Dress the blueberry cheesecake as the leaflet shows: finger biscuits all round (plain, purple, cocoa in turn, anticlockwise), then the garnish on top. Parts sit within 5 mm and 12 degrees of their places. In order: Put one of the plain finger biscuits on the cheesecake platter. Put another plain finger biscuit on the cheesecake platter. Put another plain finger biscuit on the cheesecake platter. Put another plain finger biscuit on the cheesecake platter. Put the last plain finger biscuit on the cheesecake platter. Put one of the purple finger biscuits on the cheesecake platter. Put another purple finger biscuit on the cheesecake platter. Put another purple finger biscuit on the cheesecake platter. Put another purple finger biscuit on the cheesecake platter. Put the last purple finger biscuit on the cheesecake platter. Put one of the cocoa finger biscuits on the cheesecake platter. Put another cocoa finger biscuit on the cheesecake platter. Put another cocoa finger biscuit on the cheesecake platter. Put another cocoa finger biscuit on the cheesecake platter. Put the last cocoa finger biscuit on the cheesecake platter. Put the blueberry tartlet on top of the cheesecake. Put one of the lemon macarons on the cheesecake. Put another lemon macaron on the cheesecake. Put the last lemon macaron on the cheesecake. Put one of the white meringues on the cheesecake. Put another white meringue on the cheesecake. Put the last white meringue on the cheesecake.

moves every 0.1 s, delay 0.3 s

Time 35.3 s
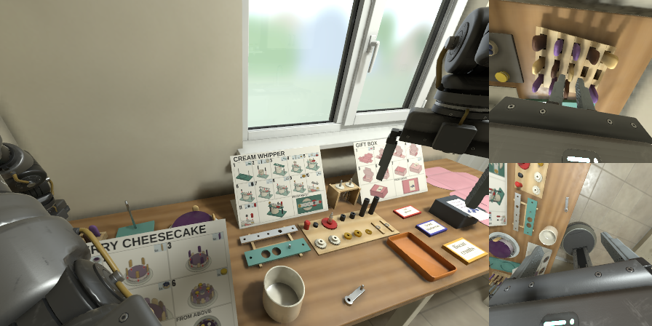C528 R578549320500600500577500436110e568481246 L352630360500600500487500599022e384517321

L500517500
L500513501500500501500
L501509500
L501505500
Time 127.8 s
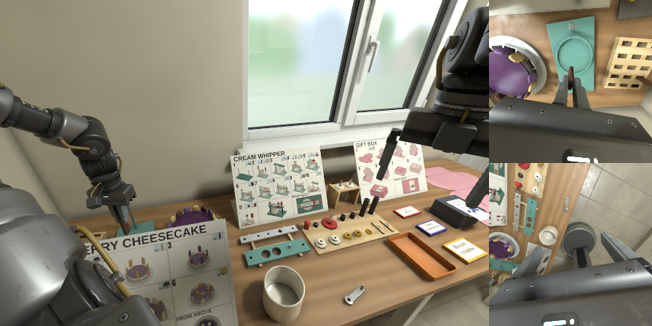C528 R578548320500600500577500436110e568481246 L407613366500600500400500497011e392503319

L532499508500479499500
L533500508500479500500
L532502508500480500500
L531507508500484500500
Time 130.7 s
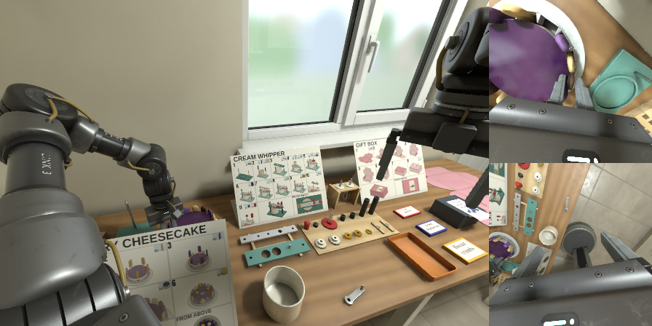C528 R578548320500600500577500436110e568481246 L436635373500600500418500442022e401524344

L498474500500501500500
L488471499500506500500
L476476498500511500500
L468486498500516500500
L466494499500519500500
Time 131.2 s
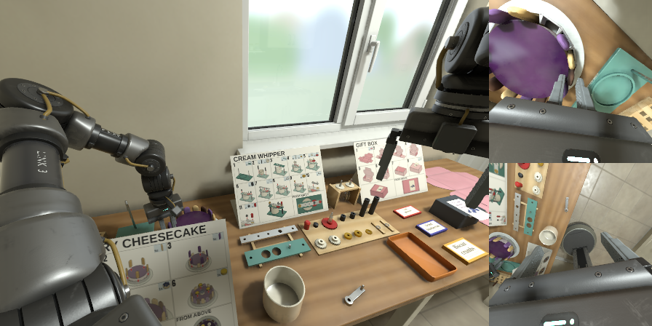C528 R578549320500600500577500436110e568481246 L435629373500600500418500443022e400518339

L466499498500521500500
L467500498500521500500
L468500498500521500500
L467500498500521501500
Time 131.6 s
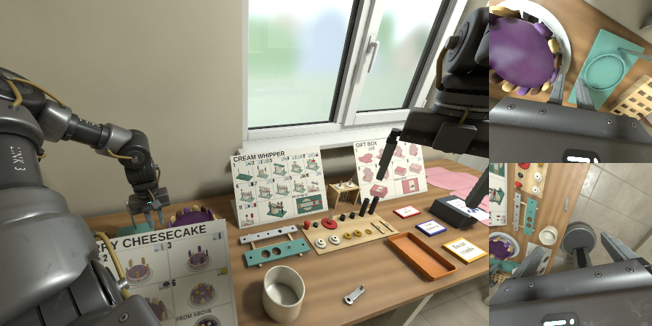C528 R578548320500600500577500436110e568481246 L423624372500600500407500463022e395513332

L466500498500522501500
L466500499500521500500
L466500499500521500500
L467499498500521500500
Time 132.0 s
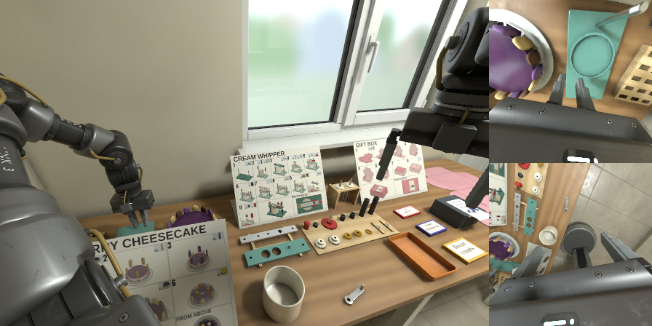C528 R578548320500600500577500436110e568481246 L410624372500600500400500491022e393511328

L467499498500521500500
L467499498500522500500
L467500498500521500500
L467500498500521500500
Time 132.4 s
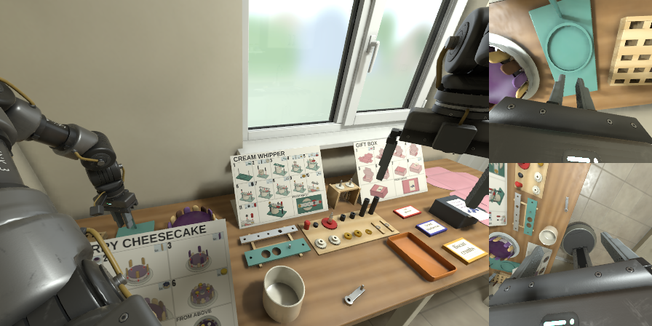C528 R578548320500600500577500436110e568481246 L397624371500600500402500520022e392510325

L466500498500521500500
L466500498501521501500
L467500498501521501500
L467500498500521500500
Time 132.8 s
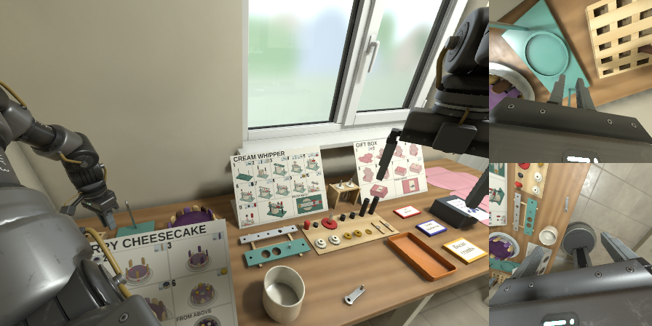C528 R578548320500600500577500436110e568481246 L383624370500600499412501548022e391509324

L467500498500521500500
L467500499500521500500
L467499499500521500500
L467499498500521500500
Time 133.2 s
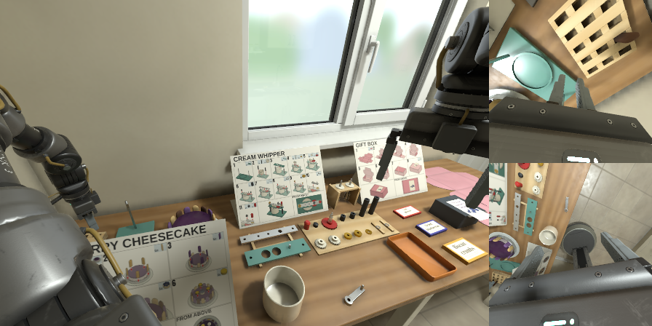C528 R578548320500600500577500436110e568481246 L370624369500600500430500571022e390511325

L467500498500521501500
L467502498500521501500
L467503498500521500500
L467506498500521500500
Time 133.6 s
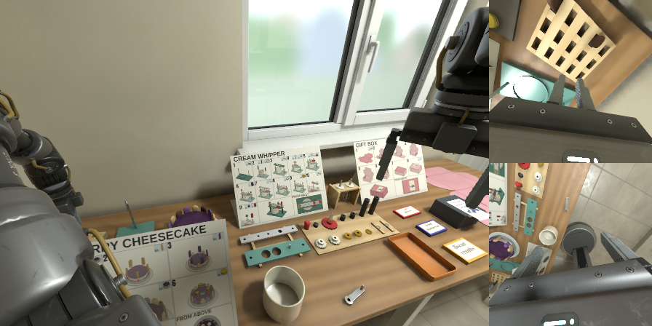C528 R578548320500600500577500436110e568481246 L357624369501600500453500588022e389514326

L471513499501517500500
L477518499501511500500
L487514500500505500500
L494506500
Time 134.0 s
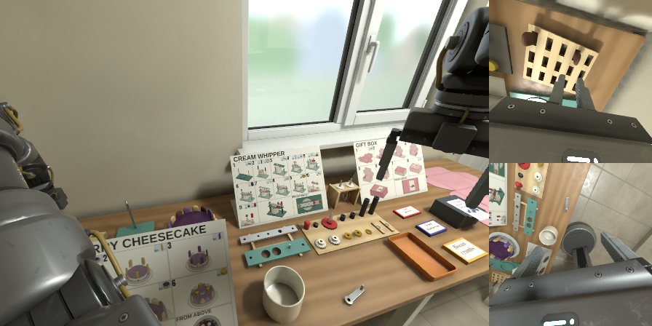C528 R578548320500600500577500436110e568481246 L344626368500600500480500598022e386522328

hold
hold
L501499499
L500504499
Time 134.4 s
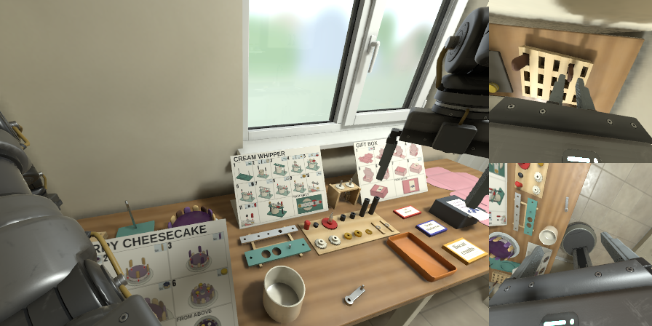C528 R578548320500600500577500436110e568481246 L339631368501600500487500599022e385526329

L500511499
L500516500
L500516500
L499512500
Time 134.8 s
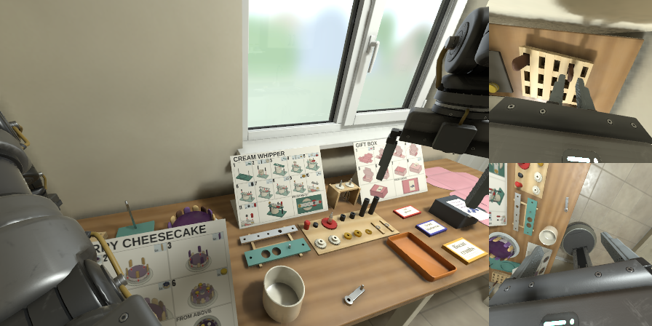C528 R578548320500600500577500436110e568481246 L339631368500600500487500599022e385526329

L500508499
L500503500
hold
hold
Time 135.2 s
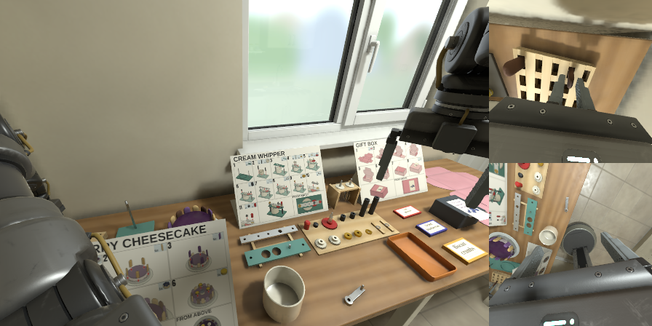C528 R578548320500600500577500436110e568481246 L339637368500600500487500599022e384531330

hold
L500500499501500500488
hold
hold
hold
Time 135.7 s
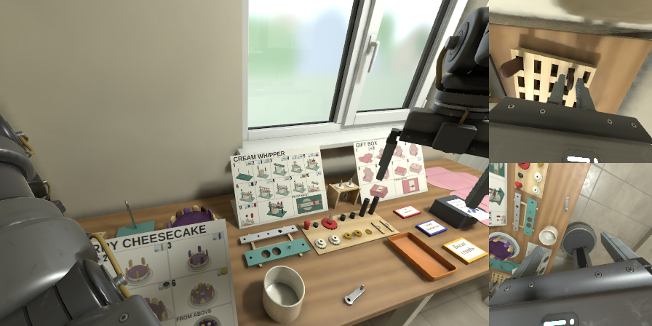C528 R578548320500600500577500436110e568481246 L339638368500600500487500599022e383531330

L500492501
L500479501
L501463500
L502451499500499500500
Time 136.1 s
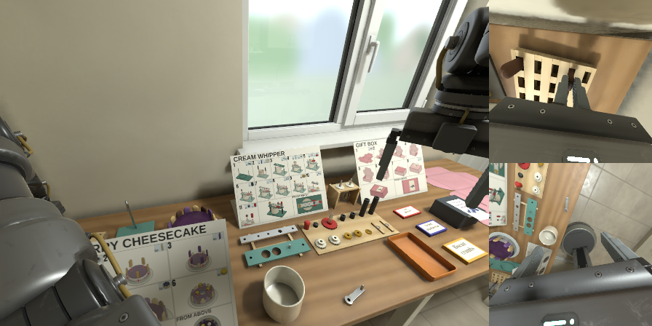C528 R578548320500600500577500436110e568481246 L339638368500600500487500599011e383531330

L511449499
L526456499499498500500
L542470498499498500500
L553485498499498500500
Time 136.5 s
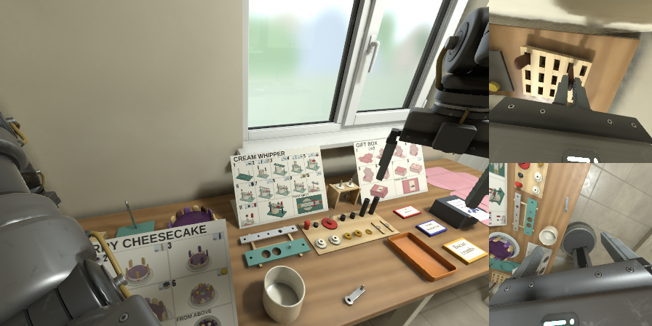C528 R578548320500600500577500436110e568481246 L339623368500600501486499599011e387518327

L558495498500498500500
L559499498500497499500
L559499498
L559499498500498499500
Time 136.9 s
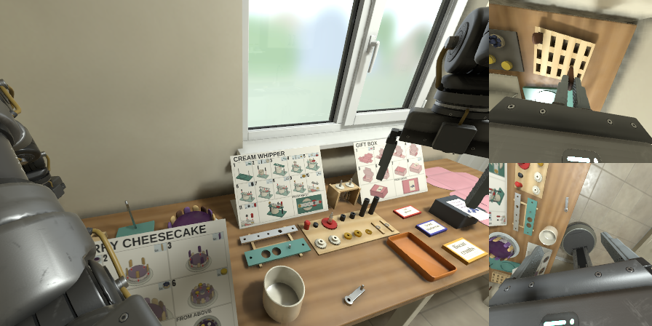C528 R578548320500600500577500436110e567481246 L356613367499600500484500599011e397504326

L560500498500498500500
L559500498500497500500
L559500498
L559499498500498499500e515491501
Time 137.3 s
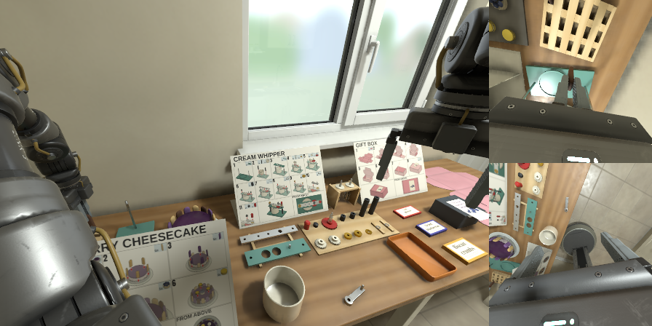C528 R578548320500600500577500436110e568481246 L380612367500600500480499598011e405496325

L559500498499498499500e504497499
L559500498499497500500e493504498
L559500498e489509502
L558499499500498499500e492511507
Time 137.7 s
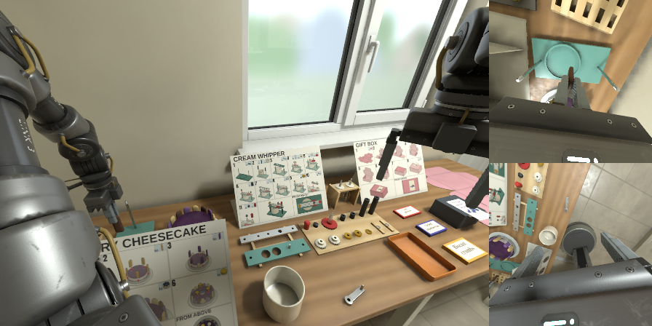C528 R578548320500600500577500436110e567481246 L403612366500600500477499597011e411492326

L558500499500498499500e501510514
L559500498500498500500e515506519
L560501498500498500500e521507522
L560501498500498500500e523508524
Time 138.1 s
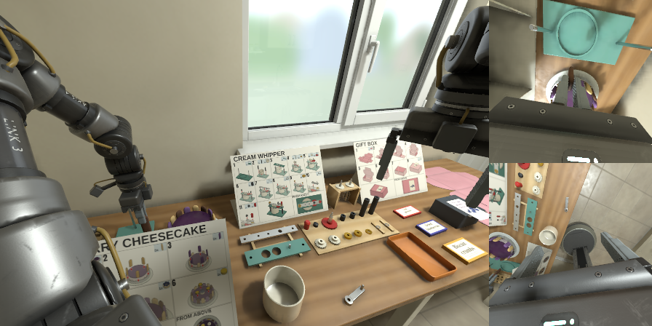C528 R578548320500600500577500436110e568481246 L423612366500600500475500597011e408495327

L553504498500498499500
L542509498
L527511499e515510517
L513506500e504508509
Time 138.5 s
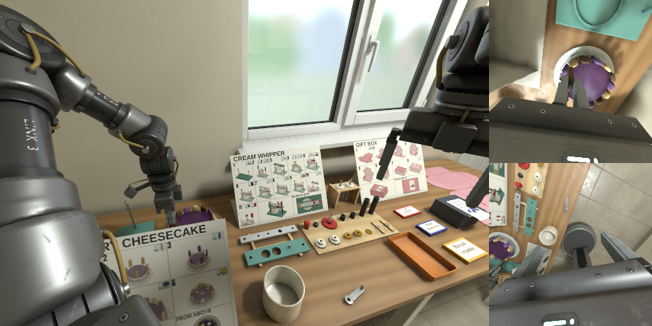C528 R578548320500600500577500436110e567481246 L449613365499600500471500596011e418498337

Le498504502
hold
hold
hold
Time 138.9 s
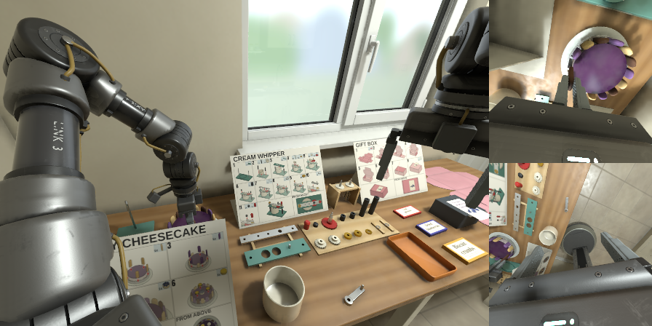C528 R578549320500600500577500436110e567481246 L459616365500600500471500596011e422501342

hold
L499511500
L498522499
L498531499
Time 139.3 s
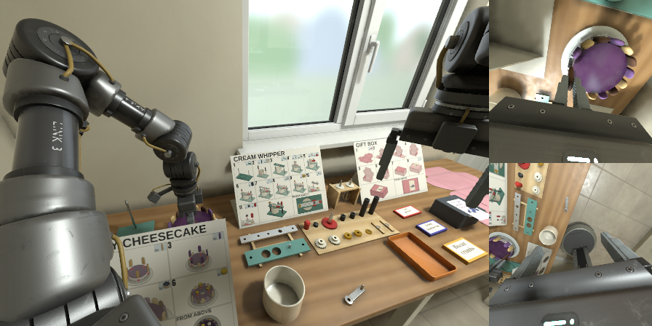C528 R578548320500600500577500436110e568481246 L459616365500600500471500596011e421501342

L499532500
L500530500
L500525500
L500519500
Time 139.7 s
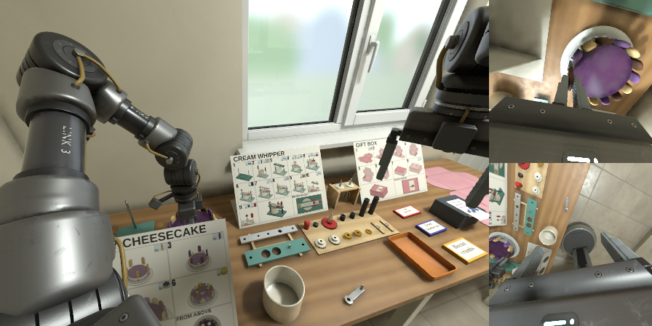C528 R578548320500600500577500436110e568481246 L458625365500600500471500596011e422508348

L500513500
L500507500
hold
hold
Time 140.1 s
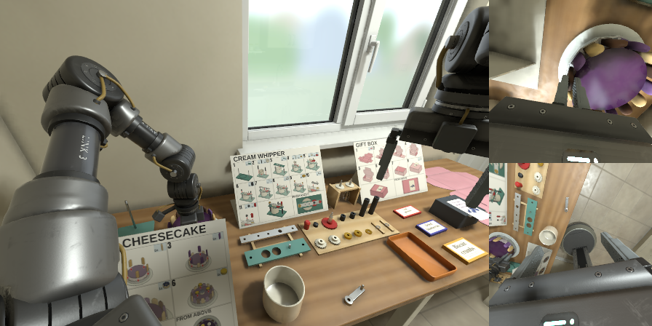C528 R578548320500600500577500436110e568481246 L458634365500600500471500596011e424514352

hold
L500500499
L500500499500500501511
hold
hold
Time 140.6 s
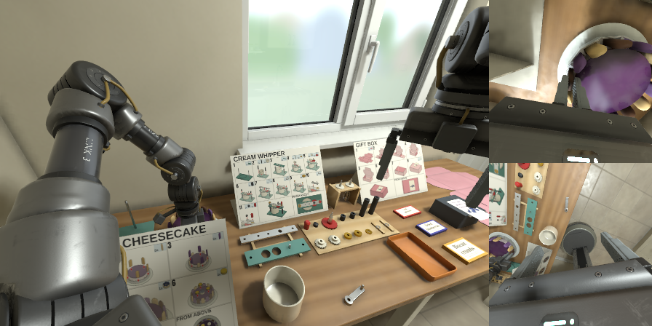C528 R578548320500600500577500436110e568481246 L458635365500600500471500596011e424515352

hold
L500498500
L500486500
L497474500
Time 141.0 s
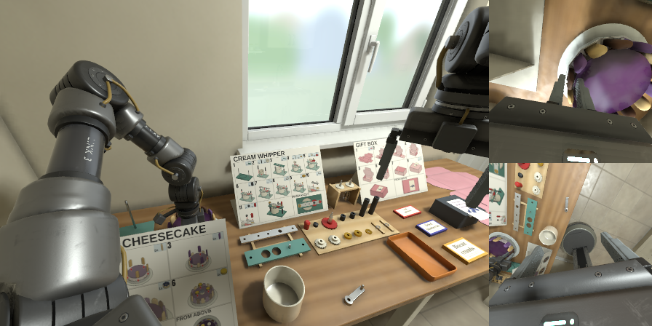C528 R578548320500600500577500436110e567481246 L458635365499600500471500596022e425515353

L485470501
L469475501
L453487500500501500500
L444496500500502500500e459498473
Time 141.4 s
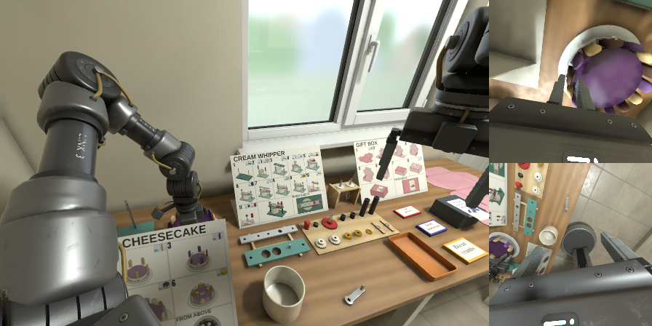C528 R578548320500600500577500436110e567481246 L456627365499600500471500596022e421509348

L441500498500503500500e463499473
L440500497500503500500e468497472
L441500495e474496473
L440500494500502501500
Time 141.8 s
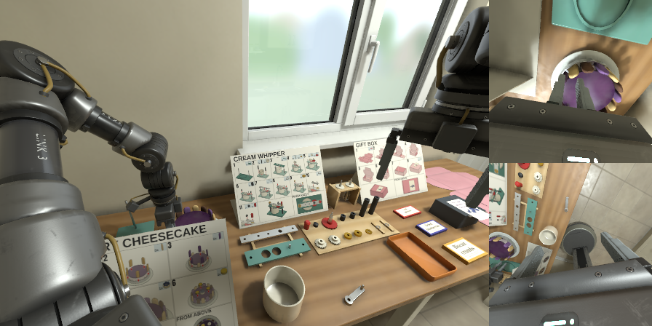C528 R578548320500600500577500436110e568481246 L436624365500600500473500596022e405507336

L440499493500503501500
L440499491500503501500
L441500489500502500500
L441500488500502500500
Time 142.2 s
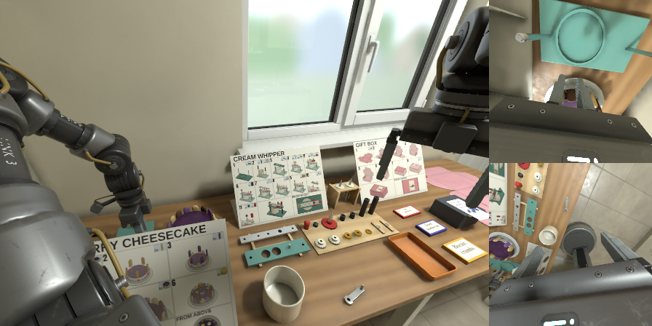C528 R578548320500600500577500436110e568481246 L412624363500600500477500597022e395506326

L441500487500502501500
L442499485500503501500
L442499483
L443499482500502500500
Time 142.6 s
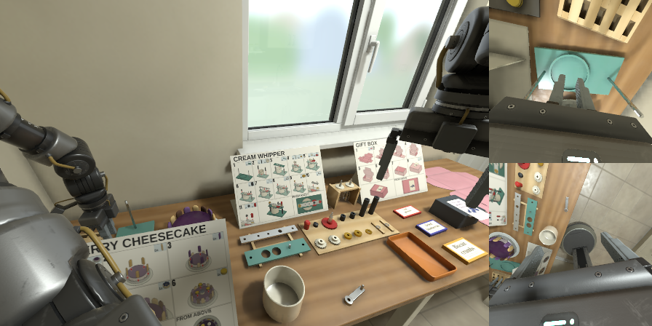C528 R578548320500600500577500436110e568481246 L392624359501600500479500598022e391505319

L444500481500502500500
L443501480500503501500
L444504478500503501500
L448507478
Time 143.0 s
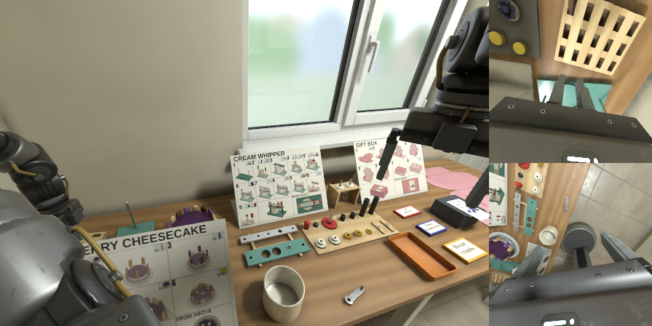C528 R578548320500600500577500436110e568481246 L366624351500600500483500599022e386506312

L459514482500501500500
L473519487500501500500
L486514493
hold
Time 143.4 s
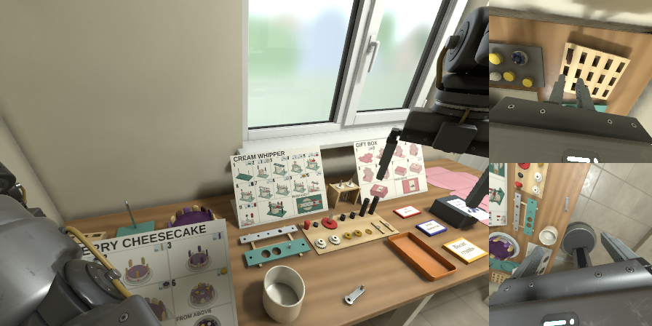C528 R578548320500600500577500436110e568481246 L348626343500600500486500599022e382509310

L500500500
hold
hold
hold
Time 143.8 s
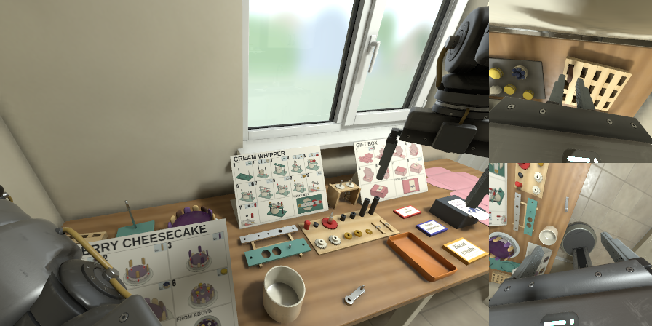C528 R578548320500600500577500436110e568481246 L342631341500600500487500599022e379515310

L500507500
L500514499
L501517499
L500514500
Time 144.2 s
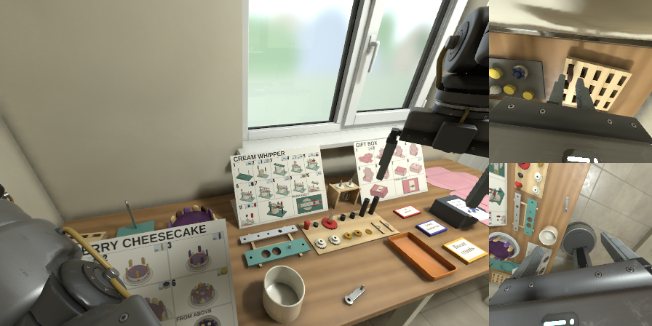C528 R578548320500600500577500436110e568481246 L342631341500600500486500599022e379515310

L500509500
L500505500
hold
hold
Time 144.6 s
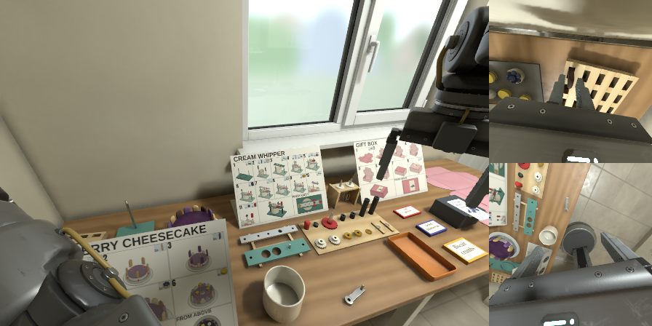C528 R578548320500600500577500436110e568481246 L343637341500600500486500599022e377519312

L500500500500500500488
hold
hold
hold
L500497499
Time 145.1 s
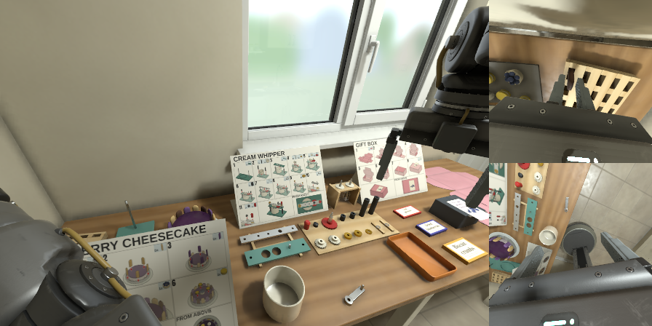C528 R578548320500600500577500436110e568481246 L342638341500600500486500599022e377520312

L500485500
L500470500
L501454500500496500500
L506446501500492500500e514464484
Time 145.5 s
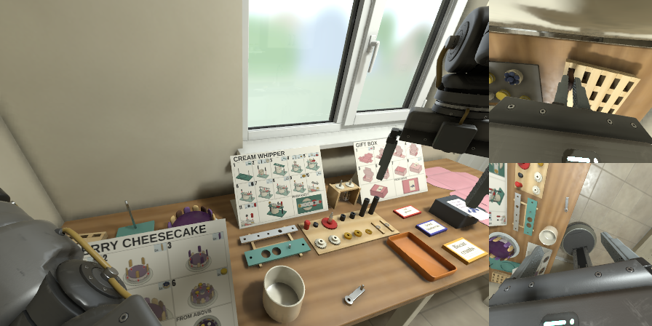C528 R578548320500600500577500436110e568481246 L342638341500600500486500599011e377520312

L520452506500487500500
L537465512500484500500
L550482516500483500500
L556492518500483500500
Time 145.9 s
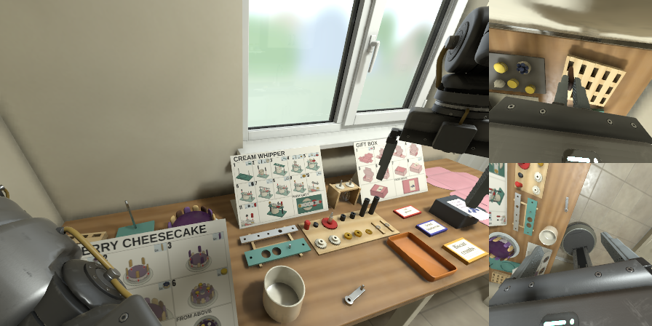C528 R578548320500600500577500436110e568481246 L343622341500600500481500598011e382509308

L558498518500482499500
L558499518500482499500
L558500519500482499500
L558500519499483500500
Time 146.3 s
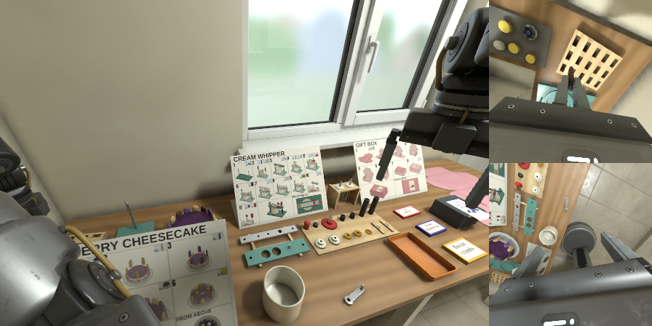C528 R578549320500600500577500436110e568481246 L363613348499600500457500590011e389498306

L558500519500483500500
L559500519500482500500
L558500518500482499500
L557500518500482499500
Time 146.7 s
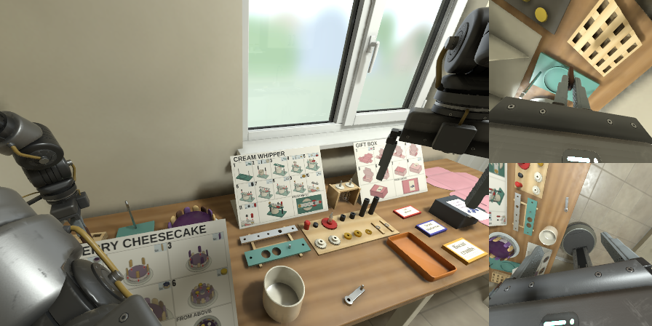C528 R578549320500600500577500436110e568481246 L386613356499600500437500578011e393497312

L557500518500483499500
L559500519500482500500
L559500519500482500500
L558500519500482500500
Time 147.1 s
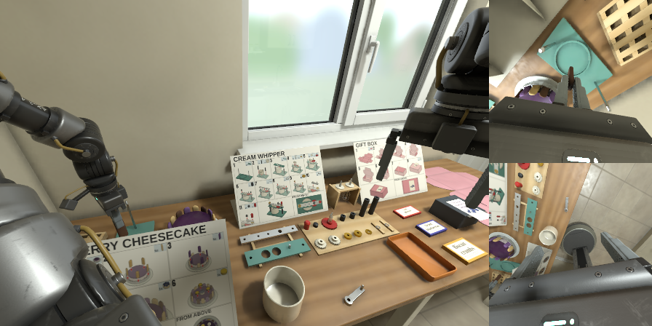C528 R578549320500600500577500436110e568481246 L406613362500600500422500562011e396498318

L558500519501482499500e530505530
L559500519501482499500
L558499518500483499500
L558499518500483500500
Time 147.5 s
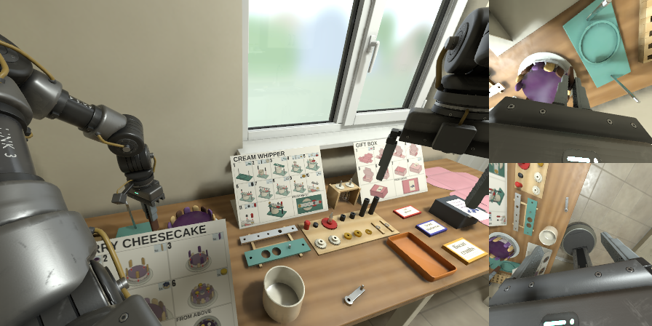C528 R578549320500600500577500436110e568481246 L429613370499600499409500542011e404501330

L558500519500483500500
L556502518501484499500e538511524
L547507515500489499500e530514521
L534511511500494499500e525513517
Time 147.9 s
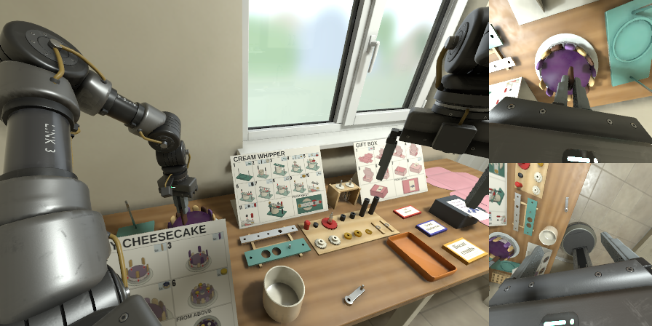C528 R578548320500600500577500436110e568481246 L452613377499600499402500519011e420502342

L519509507e516508510
hold
L501499500
hold
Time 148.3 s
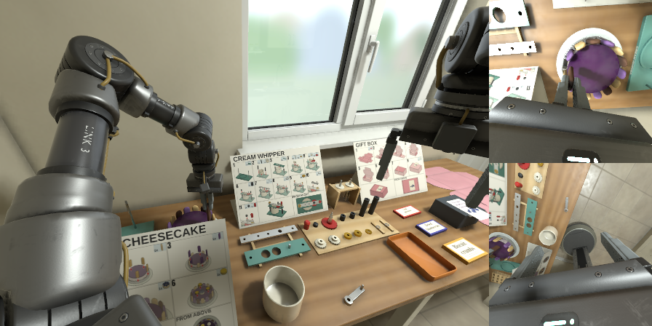C528 R578548320500600500577500436110e567481246 L472616384500600499400500502011e435507351

hold
hold
L500511500
L501521500
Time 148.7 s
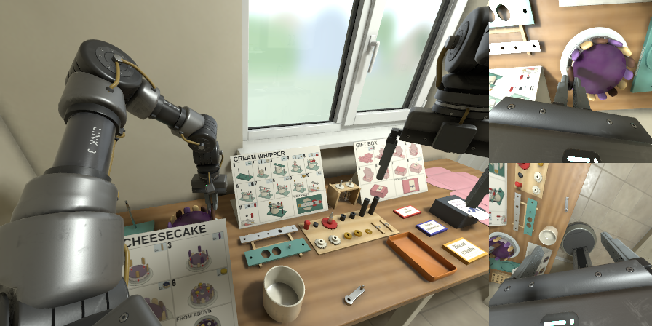C528 R578548320500600500577500436110e568481246 L473616384500600499400500502011e435507351

L501530500
L501533501
L500531500501499500500
L500525500
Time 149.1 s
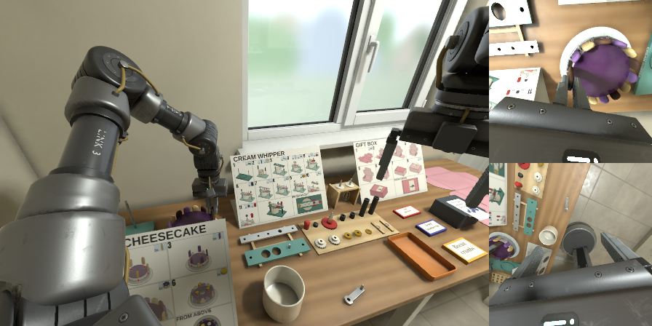C528 R578548320500600500577500436110e568481246 L473623384500600499400500502011e437511354

L500518499
L500513499
L500508500
hold
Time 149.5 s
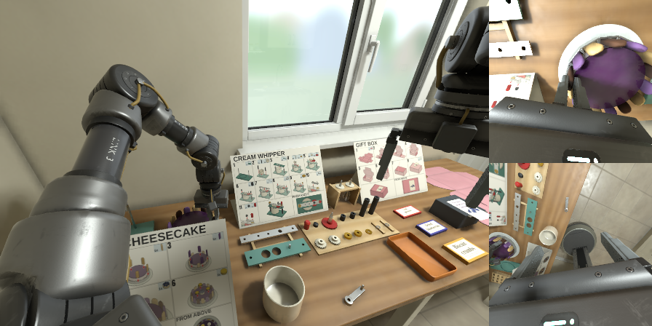C528 R578548320500600500577500436110e568481246 L473633384500600500400500501011e439517358

hold
hold
hold
hold
